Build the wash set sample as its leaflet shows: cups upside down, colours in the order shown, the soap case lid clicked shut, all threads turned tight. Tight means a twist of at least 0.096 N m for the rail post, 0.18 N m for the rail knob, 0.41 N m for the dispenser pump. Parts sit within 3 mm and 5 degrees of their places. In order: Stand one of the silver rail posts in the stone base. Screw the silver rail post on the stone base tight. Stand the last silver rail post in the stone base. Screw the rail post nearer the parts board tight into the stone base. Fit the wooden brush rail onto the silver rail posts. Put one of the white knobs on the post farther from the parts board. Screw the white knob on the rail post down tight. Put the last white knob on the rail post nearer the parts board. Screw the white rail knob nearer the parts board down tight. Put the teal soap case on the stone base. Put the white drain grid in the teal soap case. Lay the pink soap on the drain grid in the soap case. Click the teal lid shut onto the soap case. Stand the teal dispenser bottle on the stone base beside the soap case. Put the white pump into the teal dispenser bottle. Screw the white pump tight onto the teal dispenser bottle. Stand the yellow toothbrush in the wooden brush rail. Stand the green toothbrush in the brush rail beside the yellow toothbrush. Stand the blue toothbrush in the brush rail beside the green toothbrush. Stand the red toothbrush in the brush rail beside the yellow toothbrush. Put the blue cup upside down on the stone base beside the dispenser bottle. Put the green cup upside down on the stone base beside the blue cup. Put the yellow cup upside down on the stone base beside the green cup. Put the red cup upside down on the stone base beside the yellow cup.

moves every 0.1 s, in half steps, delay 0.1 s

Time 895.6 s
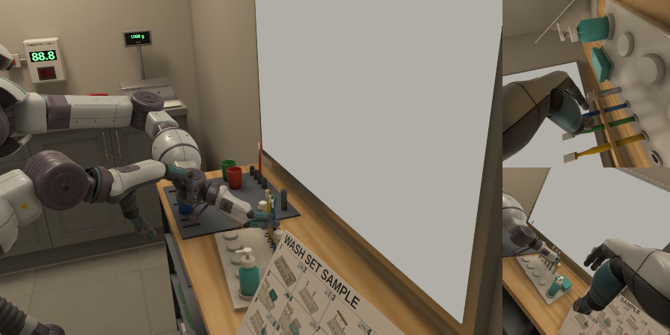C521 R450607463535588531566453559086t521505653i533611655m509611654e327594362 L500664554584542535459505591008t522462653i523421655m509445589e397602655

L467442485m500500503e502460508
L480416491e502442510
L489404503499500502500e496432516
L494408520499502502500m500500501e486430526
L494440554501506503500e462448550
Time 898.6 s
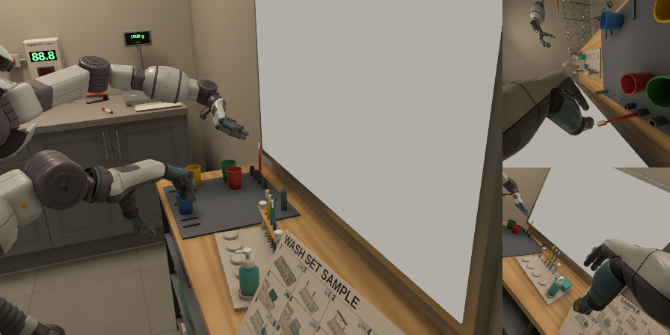C521 R450607463535588531566453559086t521505653i533611655m509611654e327595362 L478642693580557483521501598008t522462653i523422655m509445592e341574698

L501548507502500501500
L500548500e516514495
L501544498
L500538500
L499526502
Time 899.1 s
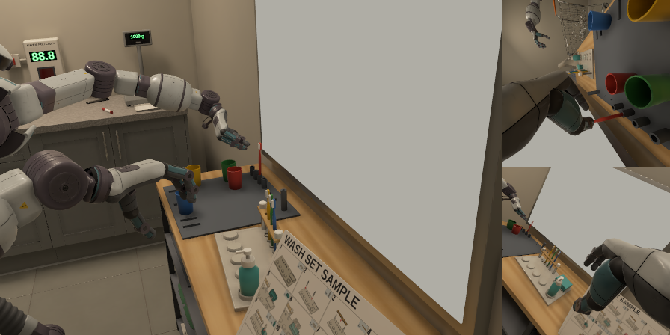C521 R450607463535588531566453559086t521505653i533611655m509611654e327594362 L478654695580558483521501598008t522462653i523422655m509445592e346579697

hold
hold
hold
hold
hold
L511512497t500503500i500497500
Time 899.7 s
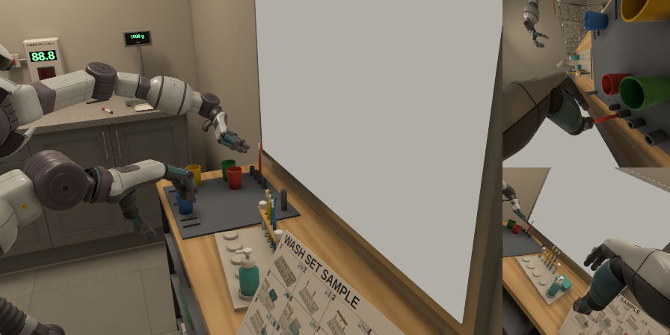C521 R450607463535588531566453559086t521505653i533611655m509611654e327594362 L478656695580558483521500598008t522462653i523422655m509445592e346580696

L523522492
L533528488
L540528489
L537530490
L532524492501500498500
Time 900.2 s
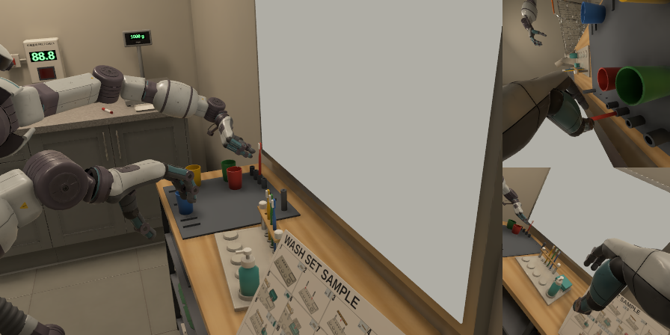C521 R450607463535588531566453559086t521505653i533611655m509611654e327594362 L485662693580558483521501598012t521465653i523420655m509445592e354584693

L525518495
L519514494
L511508497
hold
hold
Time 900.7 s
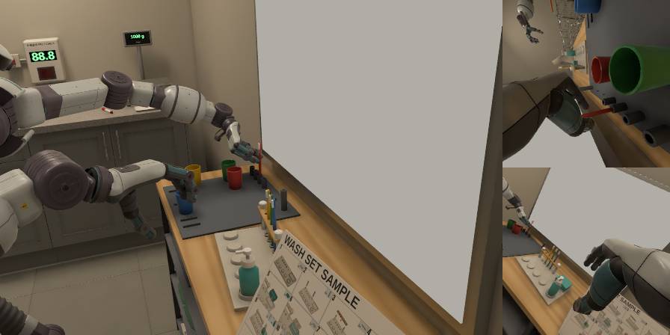C521 R450607463535588531566453559086t521505653i533611655m509611654e327594362 L491666691580557482521500598012t521465653i523420655m509445592e362588689

hold
hold
Lt500498500i500501500
Lt500495500i500504500
hold
Lt500496500i500504500
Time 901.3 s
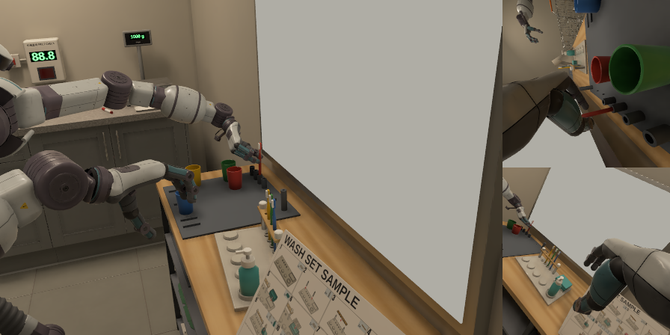C521 R450607463535588531566453559086t521505653i533611655m509611654e327594362 L491666692580557483521500598010t522463653i524421655m509445592e362588689

Lt500497500i501504500
Lt500497500i501504500
Lt500497500i501504500
Lt500497500i500504500
Lt500496500i500504500
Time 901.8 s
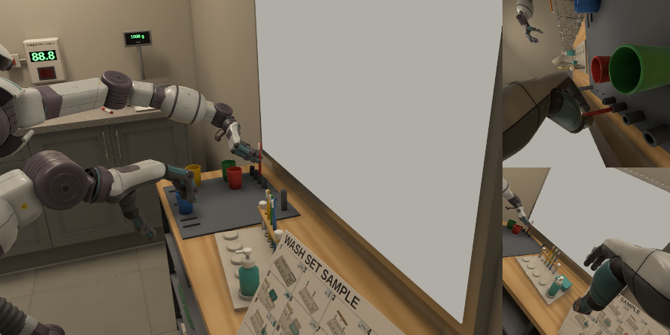C521 R450607463535588531566453559086t521505653i533611655m509611654e327594362 L491666692580557483521500598001t522458653i525427655m509445592e362588689

Li500502500
Lt500496499i501504499
Lt501491497i502510497m500500496
Lt501487495i502514494
L500492500m500500496
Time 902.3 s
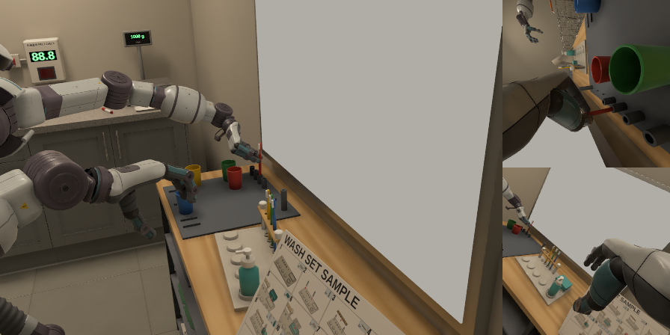C521 R450607463535588531566453559086t521505653i533611655m509611654e327594362 L491666692580557483521500598000t522455653i525430655m509445592e362588689

L500480500t501485496i502515495m500500496
L500462500t501485495m500500496e495472504
L500450500m500500496
L500438496t502485495i503516494m500500496
L499434493m500500496
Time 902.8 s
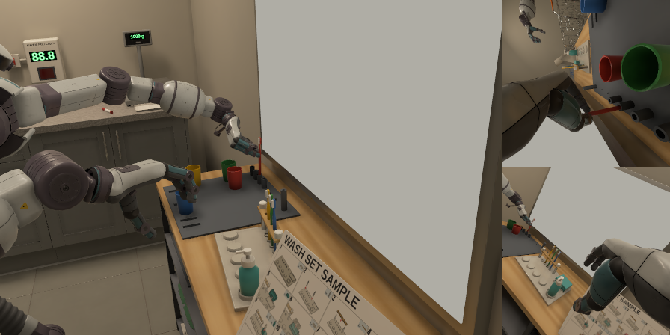C521 R450607463535588531566453559086t521505653i533611655m509611654e327594362 L491659692580557483521500598000t522454653i524431655m509445585e360583690

L500442491m500500496
L500456491t501490497i501509497m500499497
L501456485t500504502i499496502m499500512
L502458483t499500502i499499502
L501476489498502499500t500498501i500501501
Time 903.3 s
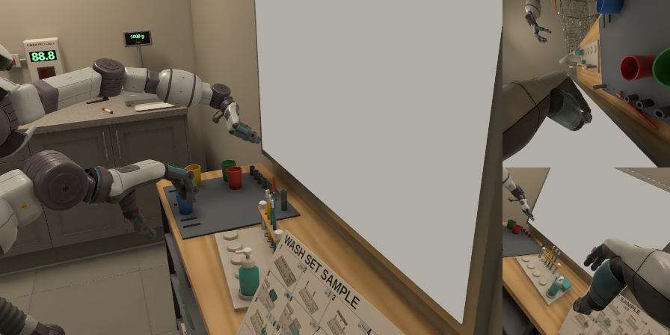C521 R450607463535588531566453559086t521505653i533611655m509611654e327594362 L491645689580557483521500598000t522451652i525435654m509445582e356576692

Lt500499500m500500503
Lt501492497i502510497m500500499
Lt501494498i501506498m501500496
Lt501495499
Li500504499m500500496
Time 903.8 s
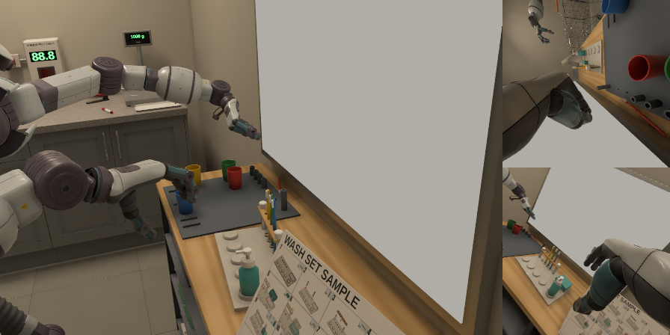C521 R450607463535588531566453559086t521505653i533611655m509611654e327594362 L491642688580557482522501598000t521451653i525435655m508445591e355575692

Lm500500496
Lt500496499i501504499
hold
Lt500498499i501503499m500500501
Li500502499m500500502
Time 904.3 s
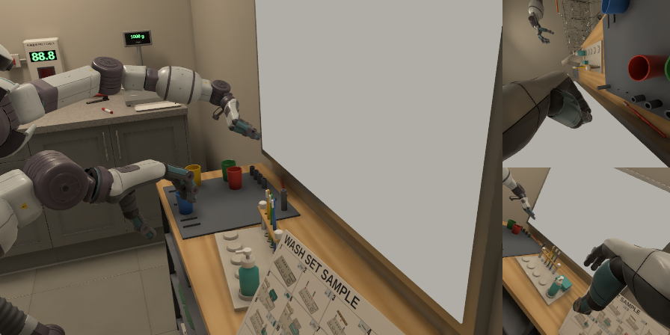C521 R450607463535588531566453559086t521505653i533611655m509611654e327594362 L491642687580557482522501598000t521451653i525435655m509445585e355575692

Lt500496499i500503499m500500502
hold
Li501504499m500500499
Lt501497499
L490504506t501500499i501501500m500501500
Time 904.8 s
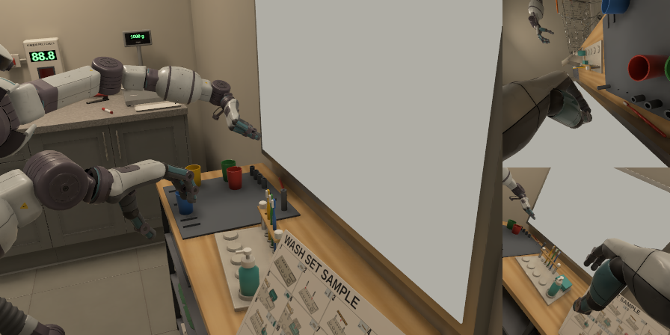C521 R450607463535588531566453559086t521505653i533611655m509611654e327594362 L491642687580557482522501598000t521450653i525434655m509445587e355575692

L477508513t500507500i499493501m500500503
L461518522501498503500t500514500i498486500m500500506
L449528527500498504500t500514500i498485499
L449540527t500509500
L462550520499500502500i499495499
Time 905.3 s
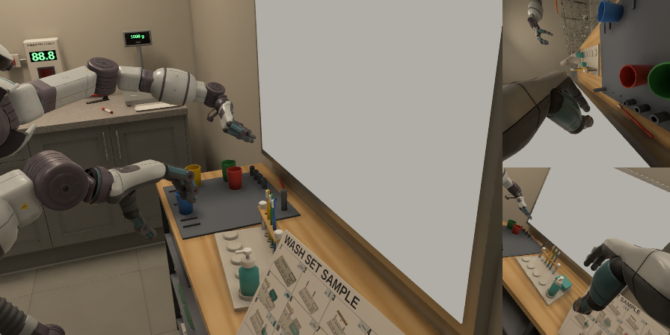C521 R450607463535588531566453559086t521505653i533611655m509611654e327594362 L483645692579558483521501598007t521462653i524424656m509446592e349576695

L477550513
L490538506
L496522503
hold
Lt500499500
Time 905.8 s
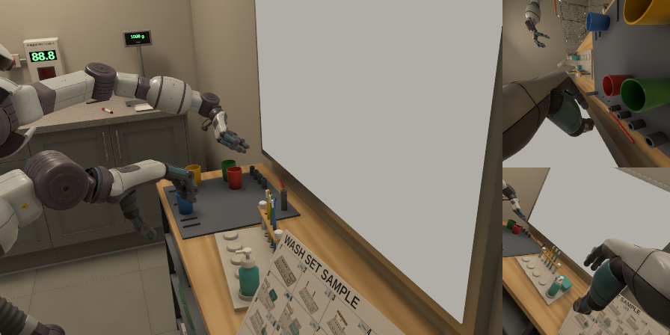C521 R450607463535588531566453559086t521505653i533611655m509611654e327594362 L477656695579559483521501598013t521466653i523419655m509446592e346581697

hold
hold
L487502495500502500500
L472502489500504500500e476494510
L454502484499506497500e460492515
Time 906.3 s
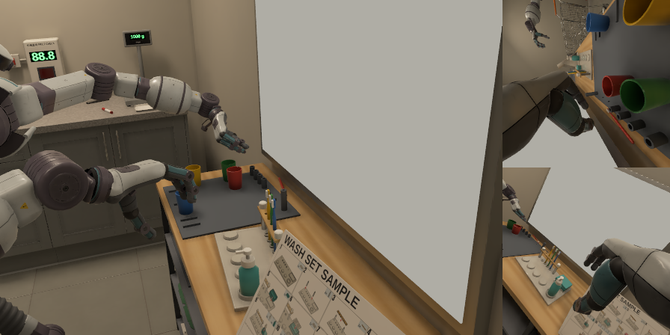C521 R450607463535588531566453559086t521505653i533611655m509611654e327594362 L476656694579559482521501598012t521465653i523419655m509446592e345580697

L445502480498506495500
L443504479498506495500
L447506481497508496500
L462502486
L476502490498504499500
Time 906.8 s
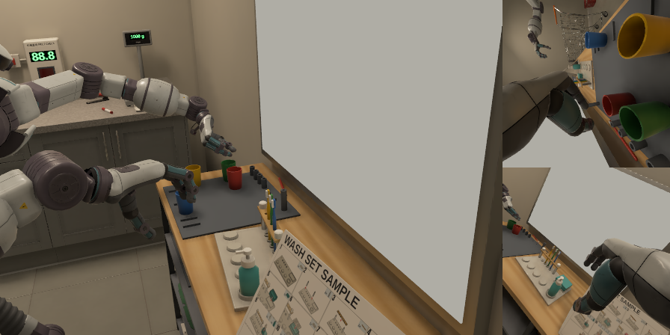C521 R450607463535588531566453559086t521505653i533611655m509611654e327594362 L463657689580556477526501597012t521465653i523419655m509446592e331580702

L488500493498504499500
hold
hold
hold
hold
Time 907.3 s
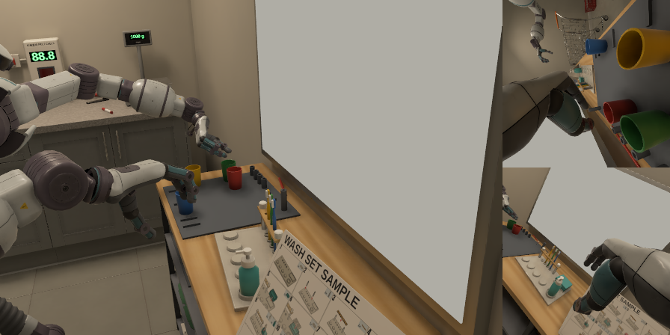C521 R450607463535588531566453559086t521505653i533611655m509611654e327594362 L459657687580555475528502596012t521465653i523419655m509446592e327580702

L500504482496500498500
L502506462496500495500
L503510447492500494500
L503508438490498493500e495506502
L503508447492498494500e497502501
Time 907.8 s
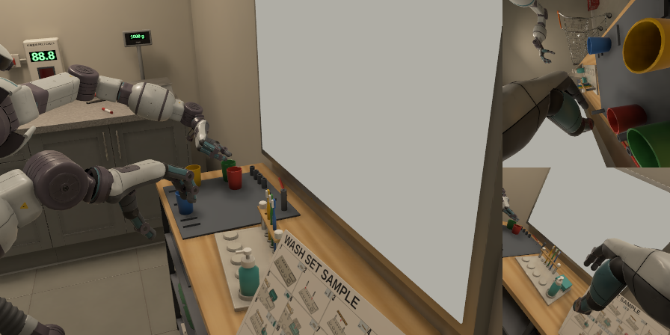C521 R450607463535588531566453559086t521505653i533611655m509611654e327594362 L460658679582551473528506596012t521465653i523419655m509446592e326582702

L502504462494500494500
L499504481
hold
hold
hold
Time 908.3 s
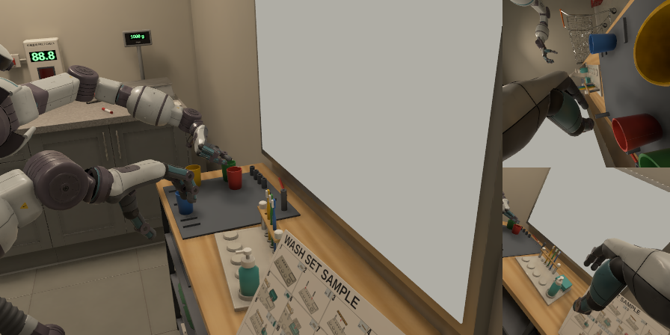C521 R450607463535588531566453559086t521505653i533611655m509611654e327594362 L460659672583547472528508596012t521465653i523419655m509446592e326583703

hold
L514506496501494503500t500502500i499498500
L528512490502488505500t500506500i499494500
L542518484501480507500t500509500i499491500
L555524482501474512500
L564528478502470513500
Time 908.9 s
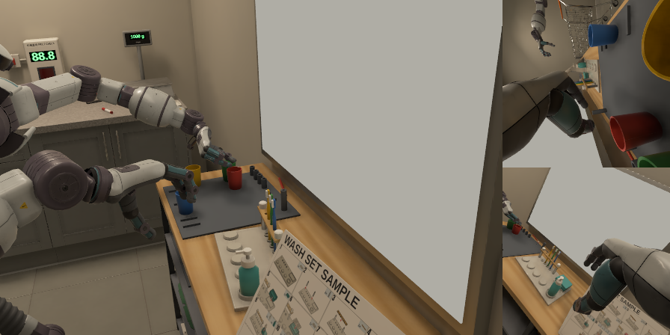C521 R450607463535588531566453559086t521505653i533611655m509611654e327594362 L466662670584551479519509598020t521470653i522413655m509445592e329583702

L570530476504466514500
L570532474503464515500
L570530474503464515500e564482478
L572530475503466515500e577480471
L574530476504466514500e582480465
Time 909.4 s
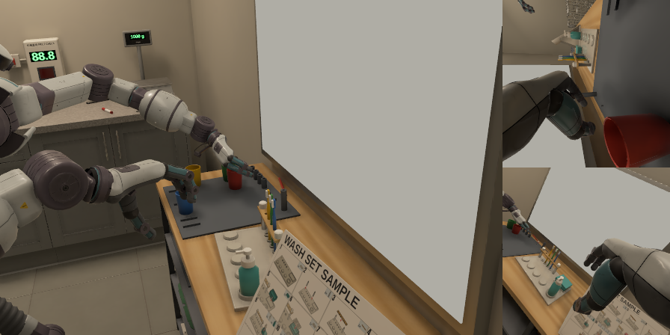C521 R450607463535588531566453559086t521505653i533611655m509611654e327594362 L484671665578563505488507599026t521474653i522409655m509446592e344581697

L575530474504464514500
L573528473504466514500
L565526476502468513500
L556522480503472511500
L543518487502480508500
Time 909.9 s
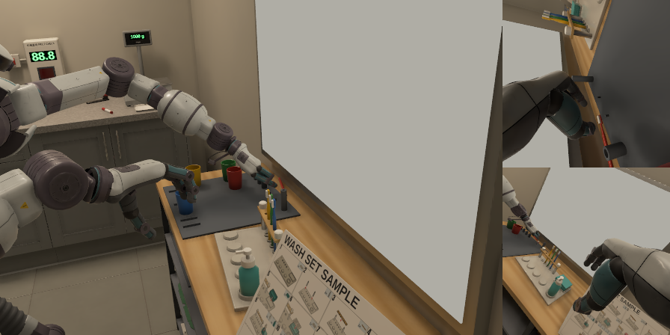C521 R450607463535588531566453559086t521505653i533611655m509611654e327594362 L503680660563572529458500591026t521474653i522409655m509446592e368575685

L530512491502486505500
L514504496
hold
hold
hold
